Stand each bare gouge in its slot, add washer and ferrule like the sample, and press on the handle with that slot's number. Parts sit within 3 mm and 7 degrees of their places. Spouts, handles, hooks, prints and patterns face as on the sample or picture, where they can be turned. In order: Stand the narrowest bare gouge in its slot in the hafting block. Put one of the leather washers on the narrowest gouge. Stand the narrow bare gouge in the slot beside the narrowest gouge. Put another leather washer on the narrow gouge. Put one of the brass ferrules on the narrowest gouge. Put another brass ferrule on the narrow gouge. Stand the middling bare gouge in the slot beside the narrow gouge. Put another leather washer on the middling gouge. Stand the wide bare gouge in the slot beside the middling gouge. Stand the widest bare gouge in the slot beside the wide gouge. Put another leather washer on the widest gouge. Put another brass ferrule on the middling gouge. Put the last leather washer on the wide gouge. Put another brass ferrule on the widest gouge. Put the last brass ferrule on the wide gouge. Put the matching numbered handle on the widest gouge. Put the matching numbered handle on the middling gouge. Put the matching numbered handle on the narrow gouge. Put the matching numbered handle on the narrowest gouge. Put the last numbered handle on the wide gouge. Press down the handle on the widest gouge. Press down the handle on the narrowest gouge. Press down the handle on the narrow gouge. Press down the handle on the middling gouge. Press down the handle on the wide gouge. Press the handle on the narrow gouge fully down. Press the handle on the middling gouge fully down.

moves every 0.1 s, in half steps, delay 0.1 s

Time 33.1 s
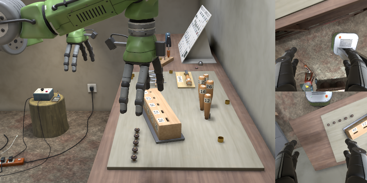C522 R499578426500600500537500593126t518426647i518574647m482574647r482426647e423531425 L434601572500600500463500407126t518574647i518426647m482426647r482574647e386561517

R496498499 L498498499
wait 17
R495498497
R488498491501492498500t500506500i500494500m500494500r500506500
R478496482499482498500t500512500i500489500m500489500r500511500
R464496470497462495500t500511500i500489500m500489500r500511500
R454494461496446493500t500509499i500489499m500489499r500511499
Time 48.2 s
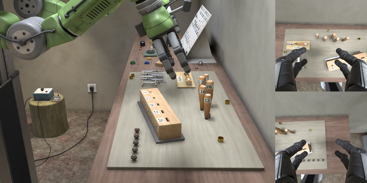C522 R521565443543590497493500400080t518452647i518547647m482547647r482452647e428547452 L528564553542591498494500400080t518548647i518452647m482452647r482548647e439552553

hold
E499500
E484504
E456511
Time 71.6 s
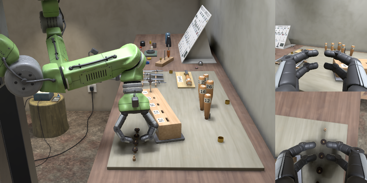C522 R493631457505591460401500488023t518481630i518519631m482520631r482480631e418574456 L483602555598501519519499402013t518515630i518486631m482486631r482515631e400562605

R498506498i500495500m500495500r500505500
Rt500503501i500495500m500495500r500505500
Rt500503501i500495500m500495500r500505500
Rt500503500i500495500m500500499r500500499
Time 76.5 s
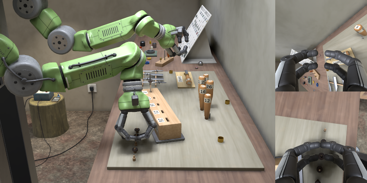C522 R493628457505591460401500488000t518491630i518505630m482515631r482486630e417573456 L542588583567550554484582445015t518515630i518485631m482484631r482516631e425571552

L448566563468464536500
L441568548462464536500
L438568532456466537500
L437568512448470535500
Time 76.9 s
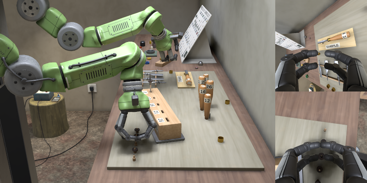C522 R493628457505591460401500488000t518491630i518505630m482515631r482486630e417573456 L530605597533579552483560422015t518515630i518485631m482484631r482516631e434567555

L441562491442474531500
L450554475437478526500
L462542468441482520500
L474532471455488513500
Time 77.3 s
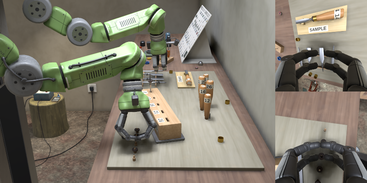C522 R493628457505591460401500488000t518491630i518505630m482515631r482486630e417573456 L518618594508598518490519402015t518515630i518485631m482484631r482516631e440564560

L485524479470494508500
Ri500497499 L493512488484498503500
hold
Rt500502499 L498498498500500500500
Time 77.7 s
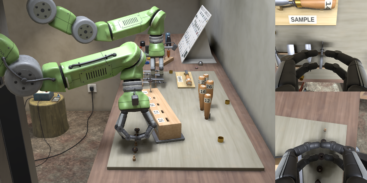C522 R493628458505591460401500488000t518491630i518505630m482515631r482486630e417573456 L516622590503600500493500400015t518515630i518485631m482484631r482516631e442564562

hold
L498502498
L498512498500502500500
L496524498500504500500
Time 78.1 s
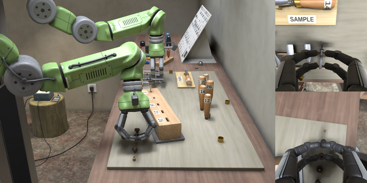C522 R493628457505591460401500488000t518492630i518504630m482515631r482486630e417573456 L516623590503600500493500400015t518515630i518485631m482484631r482516631e442564562

L494532498500506500500
Rt500501499 L494536498500506498500
L496532498
L496524500t500497500i500503500m500503500r500497500
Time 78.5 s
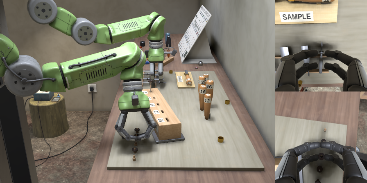C522 R493628457505591460401500488000t518491630i518504630m482515631r482486630e417573456 L515630589503600499489500401015t518515630i518485631m482484631r482516631e441566562

L498512500t500495500i500505500m500505500r500495500
Li500505500m500505500r500495500
L500500498502500500500t500496500i500505500m500505500r500495500
Lt500497501i500505500m500505500r500495500
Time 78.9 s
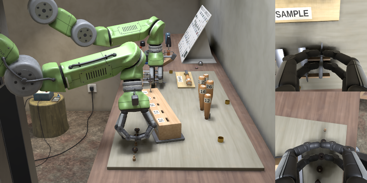C522 R493628457505591460401500488000t518491630i518504630m482515631r482486630e417573456 L515632590503600499489500401006t518511630i518489631m482489631r482512631e441567562

Li500505500m500500499r500500499
Lt500501499i500502499m500503498r500497498
Lt500499497i500504496m500506496r500494496
Ri500498498 L498500500
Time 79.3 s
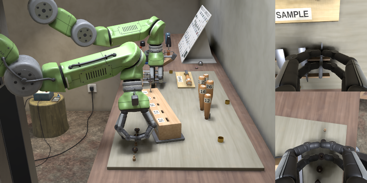C522 R493628457505591460401500488000t518491630i518504630m482515631r482486630e417573456 L515632589503600500489501401001t518509631i518493631m482489631r482511631e441567562

hold
Li500503499m500507497r500493497
Ri500498499 Lt500499500i500503499
Lt500498500i500504499m500508496r500492496
Lt500497499i500504498m500509495r500491495
Li500505497m500510494r500490494
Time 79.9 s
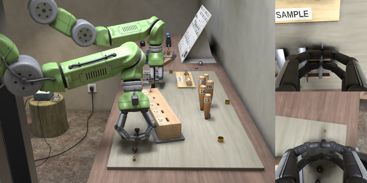C522 R493628457505591460401500488000t518491630i518504630m482515631r482486630e417573456 L515632589503600500489500401000t518508629i518495629m482490631r482511631e441567562

L498492500t500497498r500489494
L498486500
L498480500
L496480498
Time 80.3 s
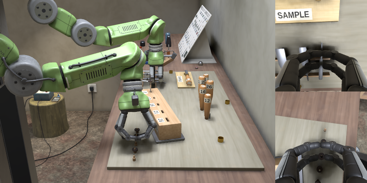C522 R493628457505591460401500488000t518491630i518504630m482515631r482486630e417573456 L515630590503600500489501401000t518508628i518495628m482489631r482511631e441566562

L498484498
hold
hold
hold
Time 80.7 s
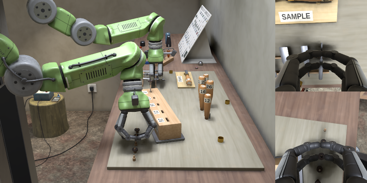C522 R493628457505591460401500488000t518491630i518504630m482515631r482486630e417573456 L515628589503600500489500401000t518508628i518495628m482489631r482511631e441566562

L508494492500500498500t500499500i500502499m500508496r500492496
L519488483502498492500t500502501i500498501m500504498r500496498
L534478466503496484500
L545468449505496476500
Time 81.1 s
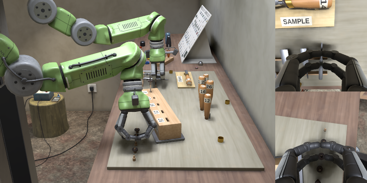C522 R493628458505591460401500488000t518491630i518504630m482515631r482486630e417573456 L518627587507600501490502401000t518509629i518494629m482489631r482511631e441566561

L550458437504494468500t500499499i500501499m500505497r500494497
L546456431506492460500t500497498i500505497m500509495r500491495
L540456428505492456500t500496498i500506497m500510494r500489494
L532456428505492454500
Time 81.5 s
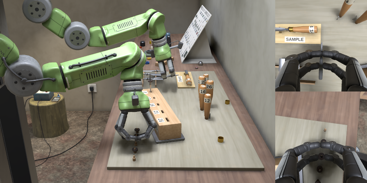C522 R493628457505591460401500488000t518491630i518504630m482515631r482486630e417573456 L530617573534594507497508400000t518508628i518496628m482489631r482511631e433569556

L524456428505492452500t500501501i500499501m500505498r500495498
L516458429505492450500i500498501m500504498r500496498
L508458427503494450500
L500460428503494450500i500501500m500505497r500495497
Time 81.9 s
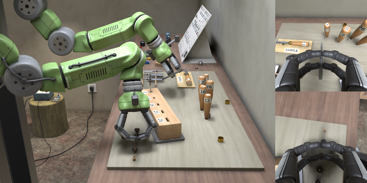C522 R493628457505591460401500488000t518491630i518504630m482515631r482486630e417573456 L535609560560579512505511401000t518509629i518494629m482489631r482511631e423572553

L490460428501494450500t500497498i500505497m500509495r500491495
L484462429501494450500t500496498i500506497m500510494r500490494
L476464429501496450500i500505497
L468468430501496450500t500501501i500499501m500505498r500495498
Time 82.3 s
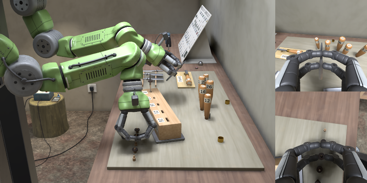C522 R493628457505591460401500488000t518491630i518504630m482515631r482486630e418573456 L533599543585550517514509401000t518508629i518496628m482489631r482511631e407575557

L456470430501496450500i500498501m500504498r500496498
L448474431501498452500
L440480431501498454500t500499499i500501499m500505497r500495497
L434488436501498456500t500497498i500505497m500509495r500491495
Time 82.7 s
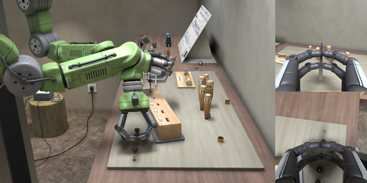C522 R493628457505591460401500488000t518491630i518504630m482515631r482486630e418573456 L524594531595524518518505402000t518509630i518494629m482489631r482511631e402577563

L433502444502498462500t500496497i500506496m500510494r500490494
L437518456502500470500t500497498i500505497
L458526472501500478500t500501501i500499501m500505498r500495498
L479526489499498486500i500498502m500504498r500496498
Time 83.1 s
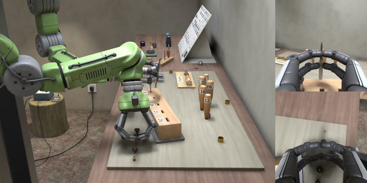C522 R493628457505591460401500488000t518491630i518504630m482515631r482486630e418573456 L512594520598500518518501402000t518508629i518496628m482489631r482511631e406579569

L492516498500498494500i500498501
L496508500t500499500i500501500m500505497r500495497
Lt500497498i500505497m500509495r500491495
Lt500496497i500506496m500510494r500490494
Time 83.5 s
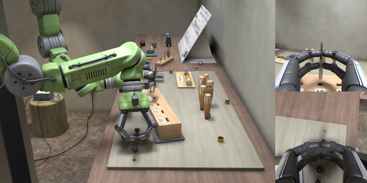C522 R493628457505591460401500488000t518491630i518504630m482515631r482486630e418573456 L510597519598496519519500402000t518509630i518495629m482489631r482511631e407580569

hold
L500510502500500498500t500501500i500499500m500505497r500495497
L500520502i500498502m500504498r500496498
L498524500t500501501i500498501
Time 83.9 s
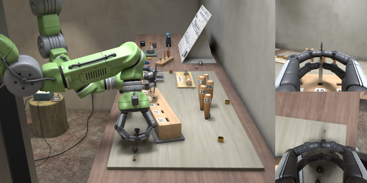C522 R493628457505591460401500488000t518491630i518504630m482515631r482486630e418573456 L510599519598495519519499402000t518509629i518495628m482489631r482511631e408580568

L498522500500500498500i500501500m500505497r500495497
Ri500497499 L498518500t500497498i500504497m500509494r500491495
Rt500502500 L498514500t500496498i500506497m500510494r500490494
L498514500t500496498i500505497
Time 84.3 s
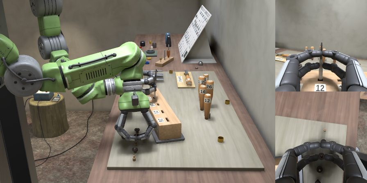C522 R493628457505591460401500488000t518491630i518504630m482515631r482486630e418573456 L510603519598494519519499402000t518508629i518495628m482489631r482511631e408581567

Rt500502499 L498512500t500501501i500499501m500505498r500495498
Li500498501m500504498r500496498
hold
Lt500499500i500501500m500505497r500495497
